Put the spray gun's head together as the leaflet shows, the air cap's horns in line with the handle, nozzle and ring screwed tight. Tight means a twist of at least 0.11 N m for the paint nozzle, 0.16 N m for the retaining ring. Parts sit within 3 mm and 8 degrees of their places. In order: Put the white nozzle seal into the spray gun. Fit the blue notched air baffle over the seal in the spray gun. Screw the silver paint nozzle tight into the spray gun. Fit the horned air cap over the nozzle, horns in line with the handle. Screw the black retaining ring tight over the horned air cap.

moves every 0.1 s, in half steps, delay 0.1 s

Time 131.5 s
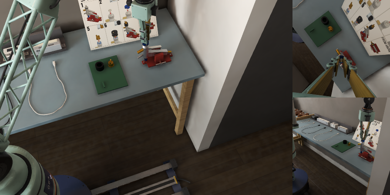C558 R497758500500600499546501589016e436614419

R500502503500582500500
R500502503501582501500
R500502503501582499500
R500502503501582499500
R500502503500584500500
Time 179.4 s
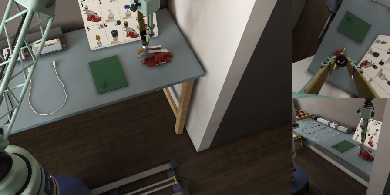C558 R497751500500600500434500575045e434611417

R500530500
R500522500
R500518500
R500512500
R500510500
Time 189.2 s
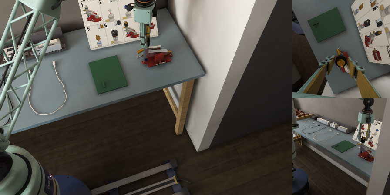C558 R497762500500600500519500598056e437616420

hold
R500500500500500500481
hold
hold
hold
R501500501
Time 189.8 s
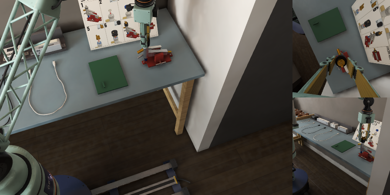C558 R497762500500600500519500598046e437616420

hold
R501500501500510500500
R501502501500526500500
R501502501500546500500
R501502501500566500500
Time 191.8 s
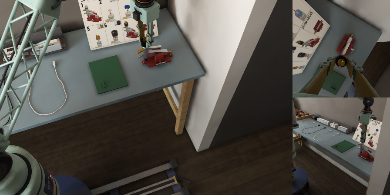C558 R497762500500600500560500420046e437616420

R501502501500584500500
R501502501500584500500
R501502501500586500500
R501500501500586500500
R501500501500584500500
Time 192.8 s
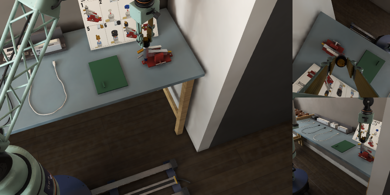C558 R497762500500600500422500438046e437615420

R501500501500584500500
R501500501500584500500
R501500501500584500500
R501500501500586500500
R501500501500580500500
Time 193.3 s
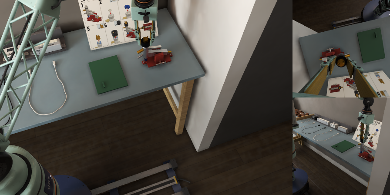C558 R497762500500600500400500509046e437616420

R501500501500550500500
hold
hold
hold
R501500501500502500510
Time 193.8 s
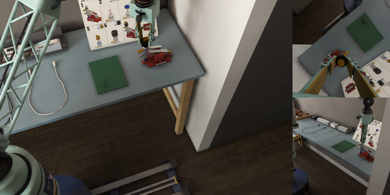C558 R497762500500600500411500545046e437616420

hold
hold
hold
R500500500500480500500
R500500500500448500500
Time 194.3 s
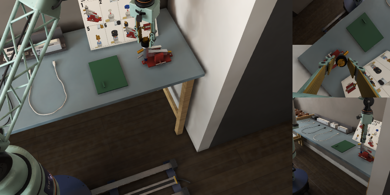C558 R497762500500600500411500545056e437616420

R500500500500424500500
R500500500501416501500
R500500500501416501500
R500500500500416500500
R500500500500416500500
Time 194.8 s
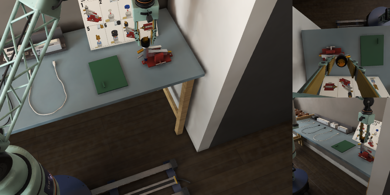C558 R497762500500600500403500476056e437616420

R500500500500416500500
R501500499500416500500
R500500500500416500500
R500500500500416500500
R500500500500416500500
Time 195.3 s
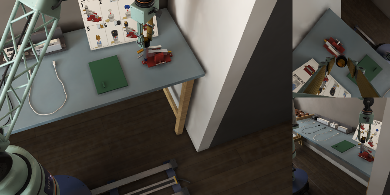C558 R497762500500600500448500415056e437616420

R499500501500416500500
R500500500500416500500
R500500500500416500500
R500500500500416500500
R500500500500418500500
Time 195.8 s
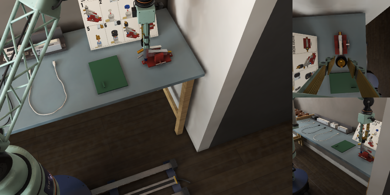C558 R497762500500600500523500403056e437616420

R500500500500418500500
R500500500500416500500
R500500500500416500500
R500500500500416500500
R500500500500416500500
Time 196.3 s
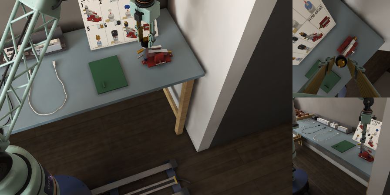C558 R497762500500600500584500446056e437616420

R500500500500416500500
R500500500500416500500
R500500500500416500500
R500500500500416500500
R500500500500416500500
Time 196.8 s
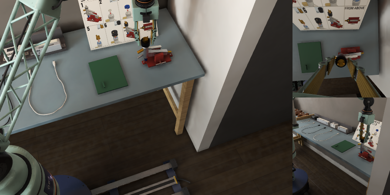C558 R497762500500600500598500521056e437616420

R500500500500416500500
R500500500500418500500
R500500500500418500500
R500500500500416500500
R500500500500416500500
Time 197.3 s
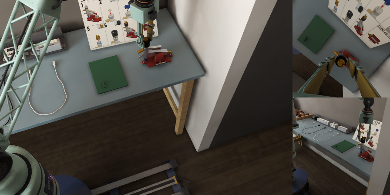C558 R497762500500600500556500583056e437616420

R500500500500434500500
R500500500500468500500
hold
hold
R500500500500500500480
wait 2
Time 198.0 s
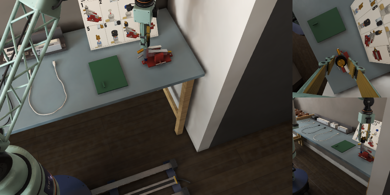C558 R497762500500600500521500598056e437616420

hold
hold
hold
R501500501501504499500
R501500501501518499500
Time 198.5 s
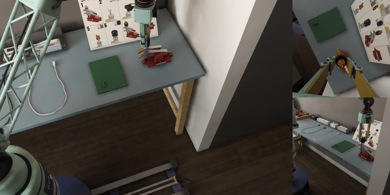C558 R497762500500600499521501598045e437616420

R501502501500534500500
R500502503501556501500
R500502503501574499500
R501502501500582500500
R501502501501584499500
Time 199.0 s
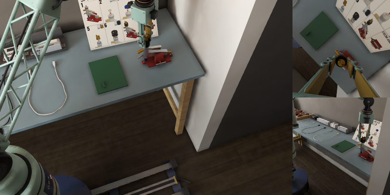C558 R497762500500600499556501583045e437616420

R501502501503584500500
R500502503500584500500
R500502503501584499500
R500502503501584499500
R501500501501584499500
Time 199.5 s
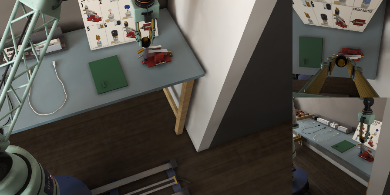C558 R497762500500600499598500521045e437616420

R501500501501584499500
R501500501501584499500
R501500501501584499500
R501500501501584499500
R501500501501584499500
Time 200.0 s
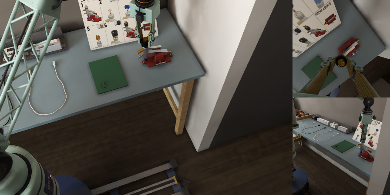C558 R497762500500600500585500447045e437616420

R501500501500584500500
R501500501500584500500
R501500501500584500500
R501500501500582497500
R501500501499582499500
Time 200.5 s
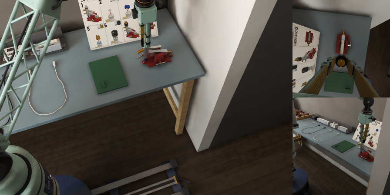C558 R497762500499600500524500403045e437616420

R501500501500584500500
R501500501500584500500
R501500501499584499500
R501500501500584500500
R501500501500584500500
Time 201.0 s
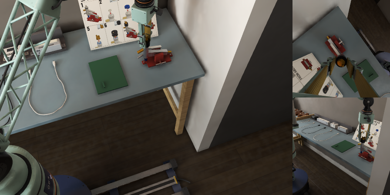C558 R497763500500600500450500413045e437616420

R501500501500584500500
R501500501500582500500
R501500501500582500500
R501500501500584500500
R501500501500584500500
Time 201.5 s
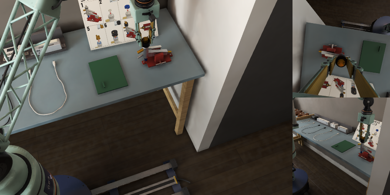C558 R497763500500600500404500471045e437616420

R501500501500584500500
R501500501500584500500
R501500501500564500500
R501500501500532500500
hold
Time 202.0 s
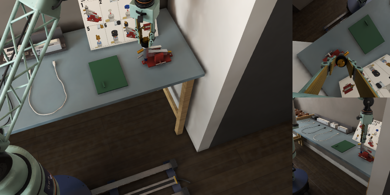C558 R497763500500600500409500542045e437616420

hold
R501500501500500500510
hold
hold
hold
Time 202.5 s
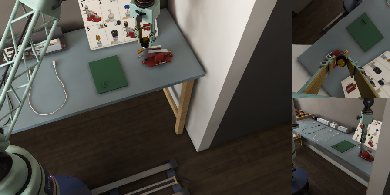C558 R497763500500600500411500545056e437616420

R499498499500498500500
R499498499500484500500
R499500499500466500500
R500502500500442500500
R500500500500426500500
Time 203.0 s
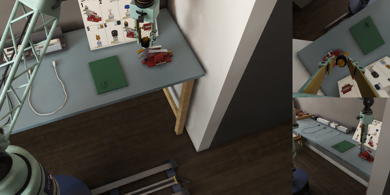C558 R497763500500600500404500530056e437616420

R500498500500418500500
R500500500500416500500
R500502500500418500500
R500500500500418500500
R500498500500418500500
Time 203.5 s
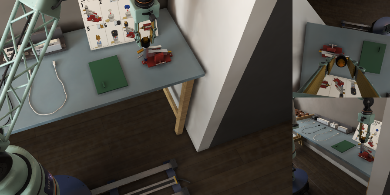C558 R497763500500600500410500456056e437616420

R500500500500418500500
R500502500500418500500
R500500500500416500500
R500500500500416500500
R500500500500418500500
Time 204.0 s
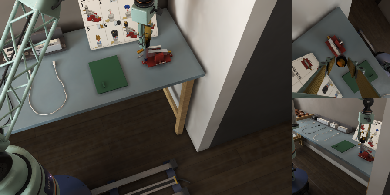C558 R497762500500600500466500406056e437616420

R500500500499418501500
R500500500499418501500
R500500500500418500500
R500500500500418500500
R500498500500416500500
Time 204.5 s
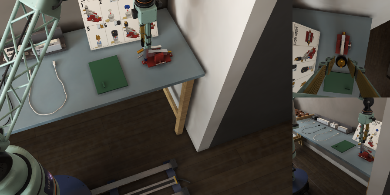C558 R497763500500600500540500408056e437616420

R501500501500418500500
R500500500500418500500
R500500500500418500500
R500500500500418500500
R500500500500418500500
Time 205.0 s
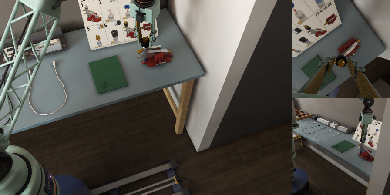C558 R497762500500600500592500462056e437616420

R500500500500416500500
R500500500500418500500
R500500500500418500500
R500500500500418500500
R500500500500416500500
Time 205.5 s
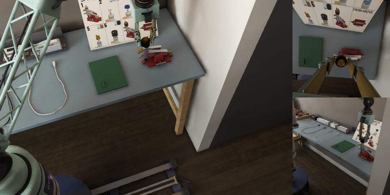C558 R497762500500600500593500537056e437616420

R500500500500416500500
R500500500500418500500
R500500500500418500500
R500500500500418500500
R500500500500436500500
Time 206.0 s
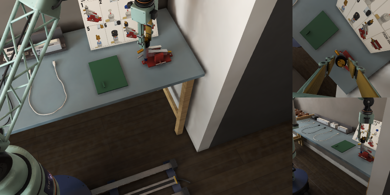C558 R497762500500600500541500591056e437616420

R500500500500468500500
hold
hold
R500500500500502500481
hold
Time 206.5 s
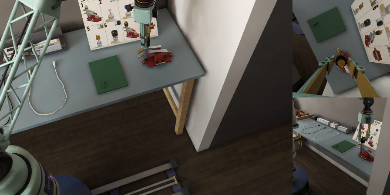C558 R497762500500600500521500598056e437616420

hold
hold
hold
hold
R500500500500502500500
R500502500500516500500
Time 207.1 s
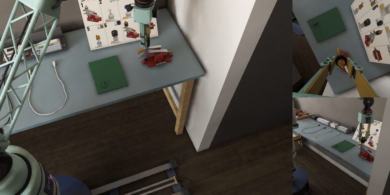C558 R497762500500600500521500598045e437616420

R500502500500534500500
R500502500500556500500
R500502500500574500500
R500502500500582500500
R500502500500584500500
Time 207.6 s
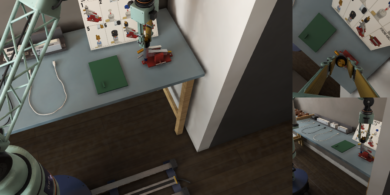C558 R497763500500600500563500578045e437616420

R500502500500582500500
R500502500500582500500
R500502500500582500500
R500502500500584500500
R501502501500584500500
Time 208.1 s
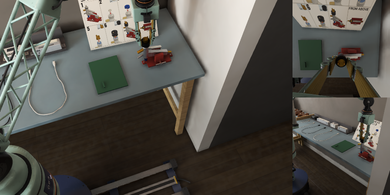C558 R497763500500600500599500513045e437616420

R501502501500582500500
R501502501500582500500
R501502501500582500500
R501502501500582500500
R501502501500582500500
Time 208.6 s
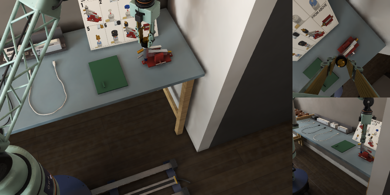C558 R497763500499600500580500441045e437616420

R501502501499584499500
R501502501499584499500
R501502501500582500500
R501502501499582499500
R501502501499582499500
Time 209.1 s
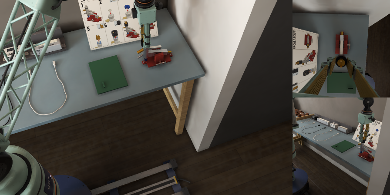C558 R497763500500600500517500401045e437616420

R501500501500582500500
R501500501500584500500
R501500501500584500500
R501500501500582500500
R501500501500582500500
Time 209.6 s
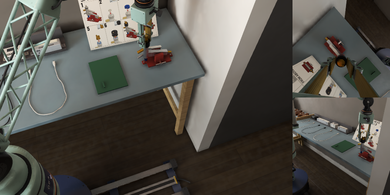C558 R497763500500600500443500418045e437616420

R501500501500582500500
R501500501500582500500
R501500501500582500500
R501500501500584500500
R500500500500584500500
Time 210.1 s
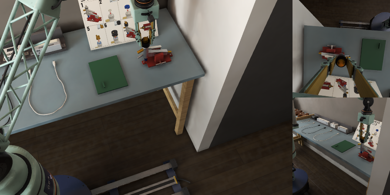C558 R497763500500600500402500480045e437616420

R500500500500582500500
R500500500500582500500
R500500500500564500500
R500500500500532500500
hold
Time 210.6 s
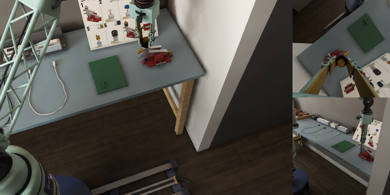C558 R497763500500600500411500545045e437616420

hold
R500500500500500500511
hold
hold
hold
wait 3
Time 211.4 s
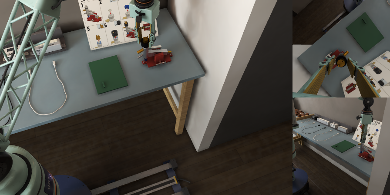C558 R497763500500600500411500545056e437616420

hold
R500500500500494500500
R500500500500466500500
R500500500500434500500
R500500500500418500500
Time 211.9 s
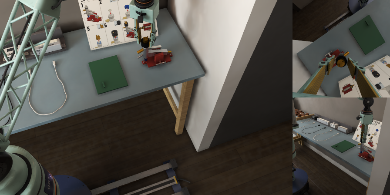C558 R497763500500600500405500530056e437616420

R500500500500416500500
R500500500499416501500
R500500500499416501500
R501500501500416500500
R500500500500416500500
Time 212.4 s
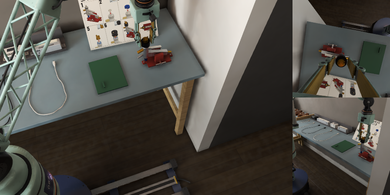C558 R497763500500600500411500455056e437616420

R500500500500416500500
R500500500500416500500
R500500500500416500500
R500500500500416500500
R500500500500416500500
